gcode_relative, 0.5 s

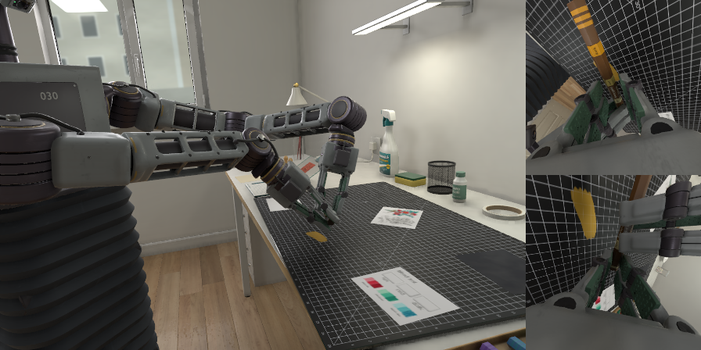R 624 321 78, 59 35 -73, 64 35 68, 15. L 605 383 87, -9 -42 -90, 83 47 -30, 30. Camera 887 -327 346, -53 82 -22, 84 53 -8

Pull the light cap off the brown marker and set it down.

T1 G91 G1 X0.0 Y0.0 Z0.0 A0.0 B0.0 C0.0 S0.1
T2 G91 G1 X1.9 Y0.1 Z0.4 A-0.1 B-0.4 C1.0 S1.4
